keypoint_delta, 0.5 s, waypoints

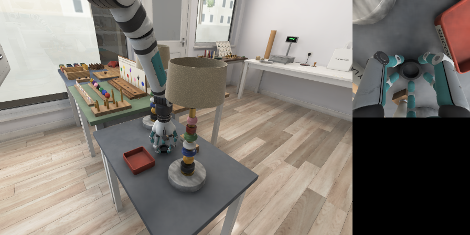R -42 507 641, 0 100 -1, -66 0 75, 62, tips 0 -39 146, 37 -12 147, 23 32 147, -23 31 146, -37 -12 147. Base. Camera 528, 2 48 88, 100 -4 0

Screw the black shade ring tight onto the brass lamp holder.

R500509499496499505503499499t500503500i497500500m498498500r502497500l503501500 B500500500
